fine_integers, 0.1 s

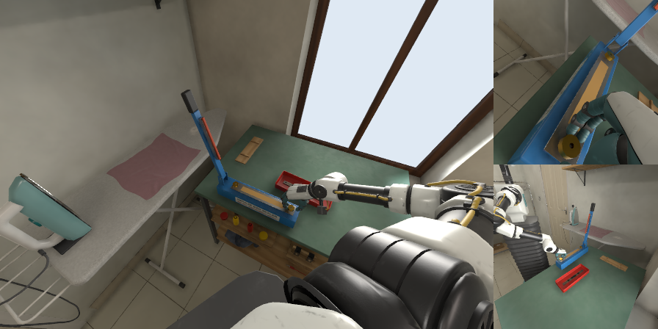R 302 -434 96, 0 0 -100, 82 57 0, 31, tips 15 24 124, 24 70 125, 6 69 125, -10 41 66, -22 40 59. Base. Head -33 46. Camera 57 -50 793, 58 -37 -72, -54 -84 0
30159,-43361,9554,14528,27814,-1,3063,1503,2394,12421,2382,6967,12519,591,6945,12520,-977,4053,6601,-2191,3965,5868,0,0,0,-5691,8075

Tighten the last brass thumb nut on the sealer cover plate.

30208,-43170,9603,10930,29508,40,3044,1519,2394,12422,2388,6942,12518,587,6894,12515,-978,4054,6608,-2179,3964,5907,-17,-3,-1,-5685,8074
